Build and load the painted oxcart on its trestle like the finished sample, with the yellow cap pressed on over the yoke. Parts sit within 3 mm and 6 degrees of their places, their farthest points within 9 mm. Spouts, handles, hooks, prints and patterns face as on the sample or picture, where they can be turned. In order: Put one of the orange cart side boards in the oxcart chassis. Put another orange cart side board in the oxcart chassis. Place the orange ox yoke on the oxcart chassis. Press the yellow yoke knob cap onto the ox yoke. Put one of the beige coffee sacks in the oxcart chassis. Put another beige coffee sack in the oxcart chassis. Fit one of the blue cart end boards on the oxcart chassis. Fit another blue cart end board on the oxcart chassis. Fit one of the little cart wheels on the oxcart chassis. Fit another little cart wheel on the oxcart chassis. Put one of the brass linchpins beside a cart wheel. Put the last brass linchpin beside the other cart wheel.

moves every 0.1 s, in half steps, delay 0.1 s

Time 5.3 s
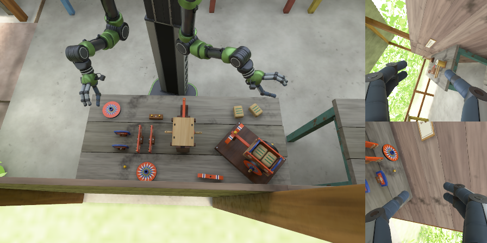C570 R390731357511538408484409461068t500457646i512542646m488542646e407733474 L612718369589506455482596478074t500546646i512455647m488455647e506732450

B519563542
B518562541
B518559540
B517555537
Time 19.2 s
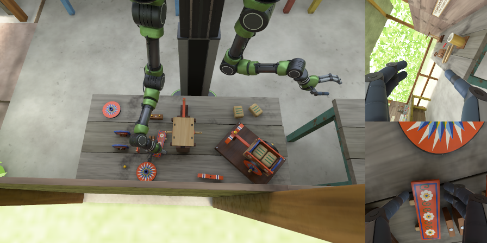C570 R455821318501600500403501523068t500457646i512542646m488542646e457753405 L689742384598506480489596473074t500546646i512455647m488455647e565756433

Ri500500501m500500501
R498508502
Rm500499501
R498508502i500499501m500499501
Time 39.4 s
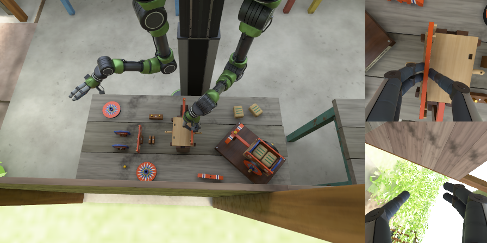C570 R356744375430511430524411461066t500458645i512541647m488541647e473756436 L508785343504597474400505502002t500510644i512491645m488491645e570757424

L502506502
hold
hold
hold
R514504500506494500500t500508500i500492500m500492500 L502506502t500489495i500509496m500509496
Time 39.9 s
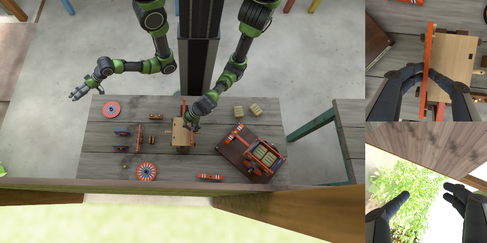C570 R356744374430512430524411461066t500458645i512541647m488541647e472756436 L508784343504597475400505502002t500509644i512490646m488490646e570757424

R528510497516488500500t500512500i500488500m500488500 Lt500499500i500501500m500501500
R552524495530476497500t500512500i500488500m500488500 L502504502t500501500i500499500m500499500
R572534492542464497500t500512500i500488500m500488500 L502500502t500503500i500498500m500498500
R586542488550456497500t500512500i500488500m500488500 L502486502t500503500i500497500m500497500
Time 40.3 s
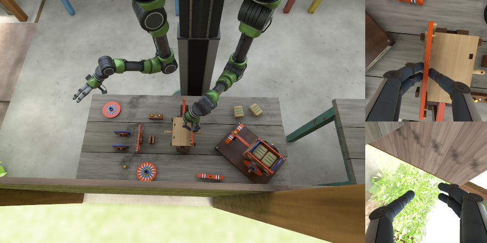C570 R361746373435519426527415454043t500470646i512530647m488530647e474756436 L508785343504597475400505502006t500511644i512489646m488489646e570757424

R590546484554450499500t500503499i500498499m500497499 L504466504500498500500t500509500i500491500m500491500
R588546480556448499500t500511497i500492498m500491498 L516442506500492500500t500517501i500483500m500483500
R583548476558446499500t500501500i500498500m500499500 L532422507498486498500t500524501i500477500m500477500
R579550472558446501500t500508498i500493499m500493499 L560414509496476494500t500525500i500475500m500475500
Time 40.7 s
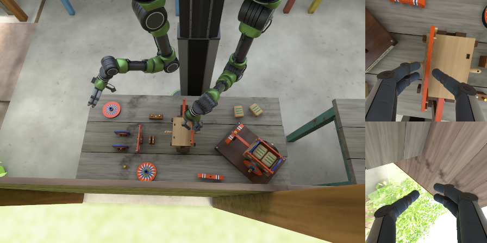C570 R375754370457543421541431440023t500481644i512521646m488520646e476756438 L510779343505597475400505500030t500524645i512477646m488477646e570757424

R577552468558444501500t500499502i500499501m500499501 L586414508496468490500t500518500i500482500m500482500
R575554464556444501500t500503500i500498500m500497500 L610424507496464490500
R573554460556444501500t500510497i500492498m500492498 L626438503496462490500
R571556454556444503500t500498501i500500501m500501501 L636454501496460490500
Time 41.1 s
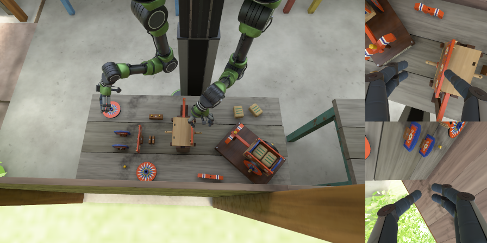C570 R388764365480567429560451437018t500483645i512518646m488517646e473756439 L523766344513596475402509483072t500545645i512456646m488456647e570757424

R571558450556444503500i500502501m500503501 L642468499496460488500
R573562446556444505500t500493502 L644478497496462488500
R575564442556444505500 L646486496496464488500
R579568438556444505500 L646494496496466490500
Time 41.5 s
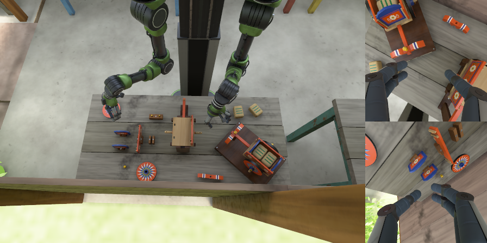C570 R399774357497587450579472446020t500481645i512518646m488518647e467757436 L546761344523594476408513463073t500546645i512456646m488456646e573757428

R582572434554446505500 L646500498496466490500
R586576432554446507500 L646504500496466490500
R588578430554446507500 L648508504496464490500
R586582432554446509500 L648512506496464488500
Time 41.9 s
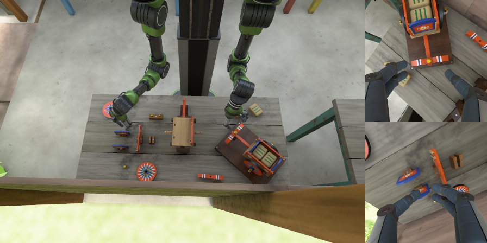C570 R413786347505598480594488467021t500481645i512519646m488518647e461757428 L569761343532593480418516446073t500546645i512455646m488456646e574757433

R581580438552448509500 L646514510496464488500
R565568452542458507500 L644516514496464488500
R545550469530470505500 L644516518496464488500
R526530485518482504500 L645518522496464488500
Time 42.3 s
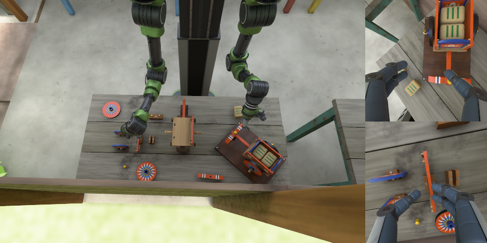C570 R425799338502600508600499491021t500481645i512519646m488518647e459755416 L593763345540590485431519430073t500546645i512455646m488456646e573757437

L643518529496462488500
R504504500 L641518537496460488500
L639518543494460488500
L637518549494460488500
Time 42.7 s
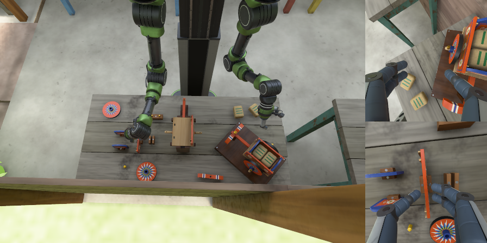C570 R427801337500599514600500497021t500481645i512519646m488518647e460755413 L615765349547588492448521417073t500546645i512455646m488456646e571756437

L635518555494458488500
L632514563496456488500
L628512571496454486500
L622508581496454486500
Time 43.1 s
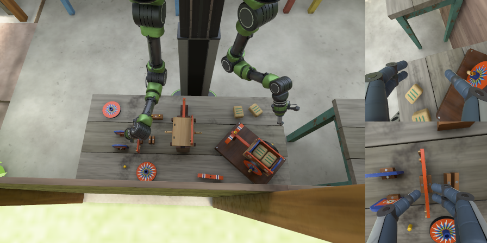C570 R427802337500599514600500497021t500481645i512519646m488518647e460755413 L637768358553585501470520407073t500546645i512455646m488456646e568756437

L616508589496454486500
L608504597496452486500
L601500606494452486500
L593496612494450486500
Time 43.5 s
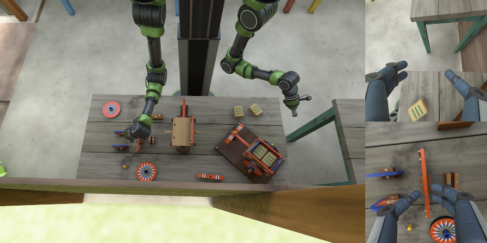C570 R427801337500599514600500497021t500481645i512519646m488518647e460755413 L655769372556581513496519402073t500546645i512455646m488456646e567756436

L585494618494450486500
L575490622496452486500
L565488620496454486500
L548490601498462488500
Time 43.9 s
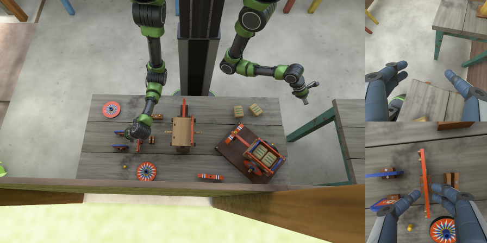C570 R427801337500599514600500497021t500481645i512519646m488518647e460755413 L668768391557578526524515404073t500546645i512455646m488456646e565756435

L534492577498472490500
L519494548500484494500
hold
hold
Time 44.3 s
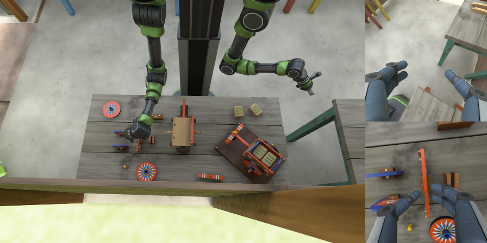C570 R427801337500599514600500497021t500481645i512519646m488518647e460755413 L674767403556576533538512408073t500546645i512455646m488456646e564756434

hold
L500500502
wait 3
R498500502
L498500502
hold
R498500500
hold
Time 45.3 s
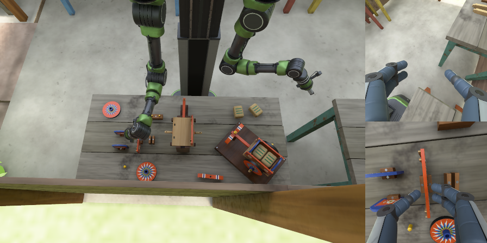C570 R427802337500599514600500497021t500481645i512519646m488518647e460755413 L674767404556576534539512409073t500546645i512455646m488456646e564756434

hold
hold
R500510504
R500520504
R500534506500500498500
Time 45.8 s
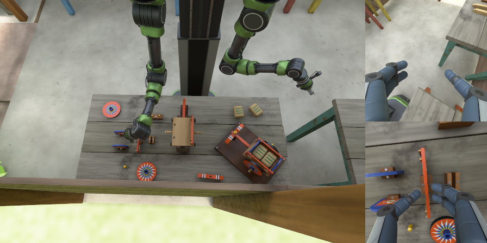C570 R427802337500599514600500497021t500481645i512519646m488518647e460755413 L674767404556576534539512409073t500546645i512455646m488456646e564756434

R500542506
R500542508
R500536508
R500524506
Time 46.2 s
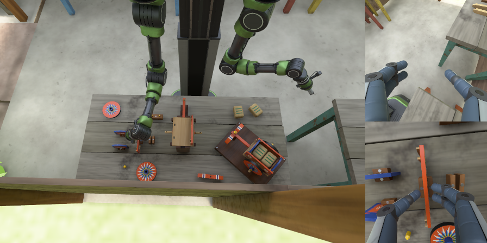C570 R427809337501599514600499497021t500481645i512519646m488518647e460755413 L674767404556576534539512409073t500546645i512455646m488456646e564756434

hold
hold
hold
hold
R498500502t500504500i500496500m500496500
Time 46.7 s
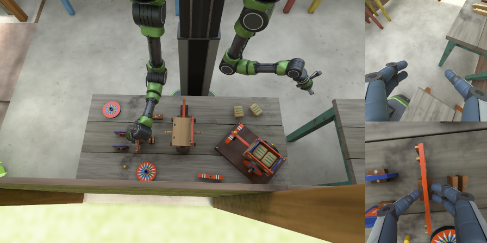C570 R427811338501599514600499497021t500481645i512519646m488518647e460755414 L674767404556576534539512409073t500546645i512455646m488456646e564756434

R498502502498498502500t500505500i500495500m500495500
Rt500505500i500495500m500495500
Rt500505500i500495500m500495500
Rt500505500i500495500m500495500
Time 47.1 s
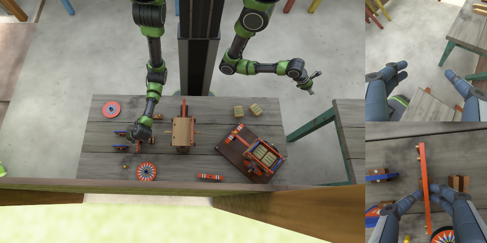C570 R426812338500599514600500497011t500485645i512514647m488514647e460755414 L674767404556576534539512409073t500546645i512455646m488456646e564756434

Rt500505500i500495500m500495500
Rt500502500i500495500m500495500
Rt500505498i500496498m500496498
Rt500514493i500490495m500490495
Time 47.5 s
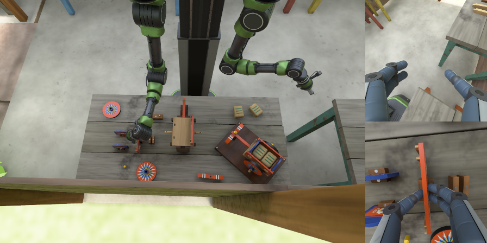C570 R426811338500599513600500498005t500488646i512510647m488510647e460755415 L674767404556576534539512409073t500546645i512455646m488456646e564756434

R500498502t500522488i500484492m500484492
R500484502t500523487i500483491m500482491
R500466502i500482491
R500444504496504498500m500482491
